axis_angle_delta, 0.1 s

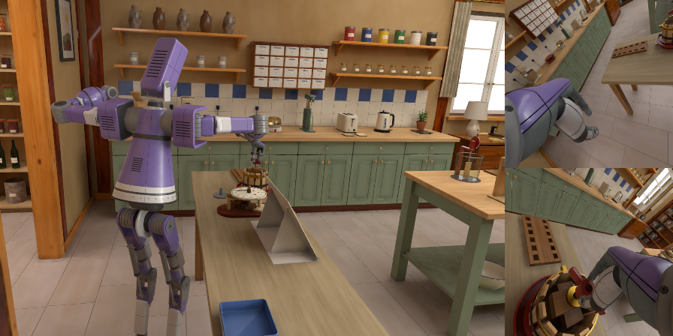R 581 -317 206, 1 0 -100, 96 -26 1, 15, tips 15 25 124, 15 66 126, 6 44 63, -10 42 56. L 370 399 372, 0 0 -100, -96 26 0, 13, tips 15 -27 124, 15 -67 126, 6 -43 74, -10 -40 66. Base. Camera -1511 -947 779, 92 29 -27, 31 -95 5

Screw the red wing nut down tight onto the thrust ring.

right position: 0.0 0.0 -0.6; rotation: 0.08 -0.42 -0.90 0.1; gripper: 0.0; thumb: 0.1 1.7 -0.5; index: 0.3 -1.8 -0.6; middle: 0.0 0.0 0.0; ring: 0.0 0.0 0.0
left position: 0.0 0.0 0.0; gripper: 1.3; thumb: 0.0 0.0 0.0; index: -0.1 0.0 0.0; middle: 0.0 0.0 0.0; ring: 0.0 0.0 0.0
